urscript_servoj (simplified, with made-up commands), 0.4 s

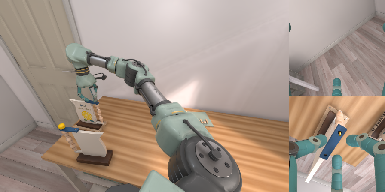R joints 100 38 -85 63 138 -131 -39, 602 -332 1024, 0 -3 -100, -37 93 -3, 35, tips 0 -26 146, 22 13 146, -22 13 146. L joints 3 71 63 133 -137 106 -95, 379 488 1233, 97 4 -25, 6 -100 4, 142, tips 0 82 147, 71 -41 147, -71 -41 147. Torso joints 316. Base. Head -56 33. Camera 75 -73 1372, 47 -70 -54, -83 -56 0
right: servoj([1.7482, 0.6615, -1.4899, 1.1044, 2.4123, -2.2838, -0.6785])
right: rq_move(192)
right: set_thumb([0.000, -0.026, 0.146])
right: set_index([0.022, 0.013, 0.146])
right: set_middle([-0.022, 0.013, 0.146])
left: servoj([0.0606, 1.2307, 1.0973, 2.3275, -2.3962, 1.8545, -1.6562])
left: rq_move(0)
left: set_thumb([0.000, 0.082, 0.147])
left: set_index([0.071, -0.041, 0.147])
left: set_middle([-0.071, -0.041, 0.147])
set_torso([0.316])
set_base([0.000, 0.000, 0.0000])
set_head([-0.9778, 0.5747])

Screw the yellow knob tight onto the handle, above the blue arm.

right: servoj([1.8522, 0.8979, -1.5315, 1.3538, 2.5612, -2.3874, -0.6614])
right: rq_move(191)
set_base([0.000, 0.000, -0.0001])
